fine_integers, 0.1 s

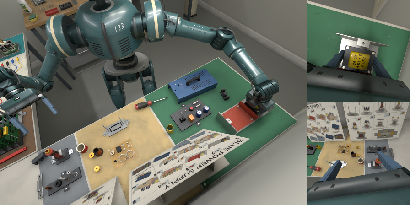R 432 -294 259, 63 43 -64, 57 -82 1, 110. L 386 683 34, -14 31 -94, 92 40 0, 81. Base. Camera 721 176 747, -52 -3 -85, 10 99 -9
43187,-29423,25867,-25215,-7995,-11807,11000,38578,68285,3429,-15559,-23798,-2660,8134,0,0,0

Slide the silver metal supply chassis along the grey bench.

43219,-29417,25856,-25215,-7996,-11809,11000,38642,68277,3438,-15568,-23793,-2663,9594,0,0,0
